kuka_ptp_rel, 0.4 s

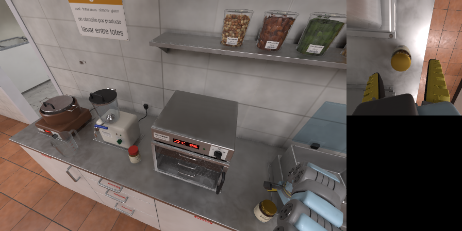R joints 16 28 -29 0 -6 -29 48, 688 309 167, 0 0 -100, -9 -100 0, 92. Torso joints 439. Base. Camera 225 84 898, 5 75 -65, 100 -6 0

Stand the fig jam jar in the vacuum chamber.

PTP_REL {A1 -0.27, A2 0.00, A3 0.16, A4 0.05, A5 0.01, A6 -0.03, A7 -0.06}
SET_base({forward 3.0, left -0.9, turn_left 1.09})
